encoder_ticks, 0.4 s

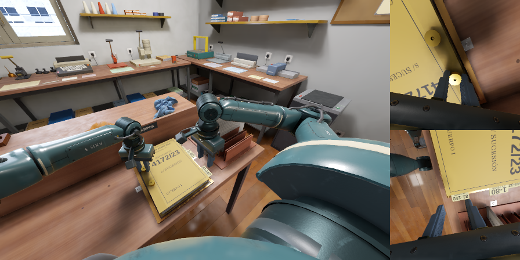R joints 59 66 -56 131 84 -102 148, 337 -260 130, 0 0 -100, 100 5 0, 40. L joints 86 -3 -103 62 -88 77 -151, 495 -69 47, 0 0 -100, 60 80 0, 21. Torso joints 438. Base. Head -35 38. Camera 100 -49 510, 65 -45 -62, -57 -82 0
2716,2801,1407,3539,3002,892,3731,40,3029,2009,880,2757,1052,2926,331,21,438,0,0,2048,1651,2481

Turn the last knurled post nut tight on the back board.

2716,2801,1407,3539,3002,892,3731,40,3028,2009,882,2757,1050,2927,206,32,438,0,0,2048,1651,2481
